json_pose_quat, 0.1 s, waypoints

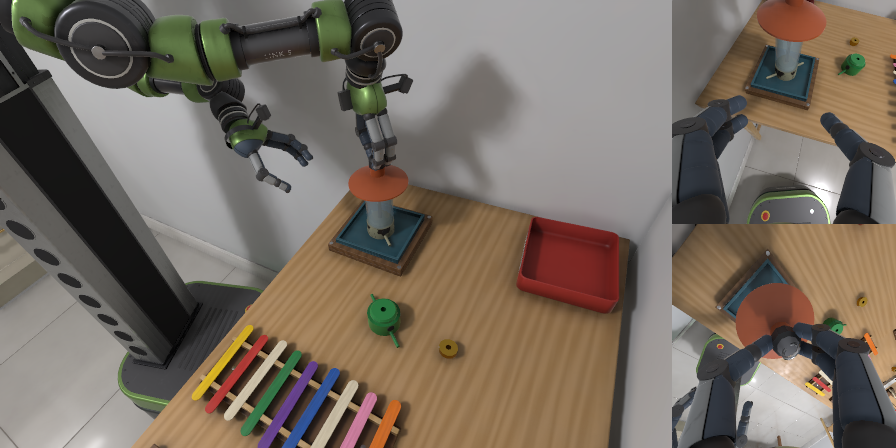R 674 44 206, 14 -18 -97, 57 -79 23, 21, tips 0 -19 144, 12 18 146, -12 19 146. L 494 64 154, 76 -8 -64, -11 -99 0, 82, tips 0 50 145, 12 -49 147, -12 -49 147. Base. Camera 786 -539 606, -25 69 -68, 97 23 -13
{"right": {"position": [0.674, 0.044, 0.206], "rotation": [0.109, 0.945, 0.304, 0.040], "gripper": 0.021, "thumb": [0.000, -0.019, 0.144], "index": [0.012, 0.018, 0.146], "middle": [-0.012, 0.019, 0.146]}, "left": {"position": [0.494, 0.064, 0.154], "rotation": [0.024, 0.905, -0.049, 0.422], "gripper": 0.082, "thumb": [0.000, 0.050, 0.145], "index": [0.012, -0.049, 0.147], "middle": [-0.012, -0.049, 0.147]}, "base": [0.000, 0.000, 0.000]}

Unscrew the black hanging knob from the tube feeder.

{"right": {"position": [0.674, 0.043, 0.207], "rotation": [0.099, 0.864, 0.490, 0.060], "gripper": 0.005, "thumb": [0.000, 0.007, 0.132], "index": [0.012, -0.003, 0.137], "middle": [-0.012, -0.004, 0.136]}, "left": {"position": [0.494, 0.063, 0.154], "rotation": [0.023, 0.906, -0.053, 0.420], "gripper": 0.081, "thumb": [0.000, 0.050, 0.146]}}
